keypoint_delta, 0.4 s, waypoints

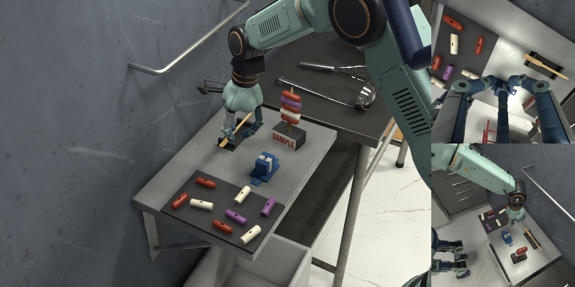R 22 782 954, -13 99 1, 57 6 82, 25, tips 0 -22 146, 17 10 146, -17 10 146. Base. Camera 1718, -2 65 76, 100 4 0

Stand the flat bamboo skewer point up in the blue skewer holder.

R507522552476497524514503493t500499500i503502501m497502501
